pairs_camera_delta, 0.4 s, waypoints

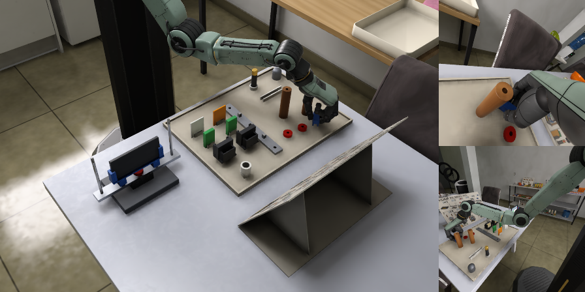R 314 -97 1462, -4 70 71, 99 12 -7, 15, tips 20 39 149, 31 74 150, 9 73 150, -14 50 71. Base. Camera 1778, 1 -70 -71

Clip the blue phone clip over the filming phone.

position x=-59 y=-15 z=-54 rotation rx=+0.3 ry=+3.5 rz=+3.1 grip=-13 thumb thumb_x=+1 thumb_y=+13 thumb_z=-3 index index_x=-1 index_y=-6 index_z=-2 middle middle_x=+0 middle_y=-7 middle_z=-3 ring ring_x=+0 ring_y=+1 ring_z=-3 | base forward=+0 left=+0 turn_left=+0.0
